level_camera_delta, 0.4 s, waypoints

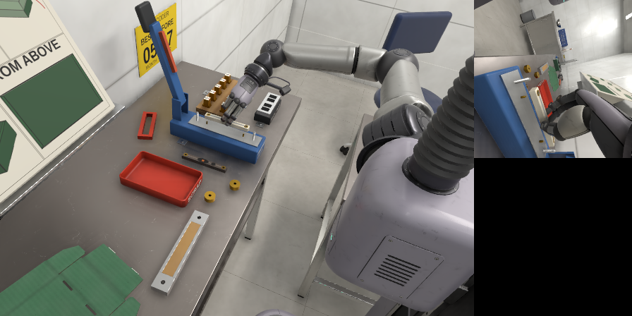R 34 558 723, -48 87 -10, -30 -27 -92, 8, tips 12 29 104, 20 51 105, 5 48 105, -9 36 47. Base. Camera 645, 7 69 72, 99 -10 0

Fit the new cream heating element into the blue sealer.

R499504501500500500492t502510497i499494498m500495498r500500500 B500500500
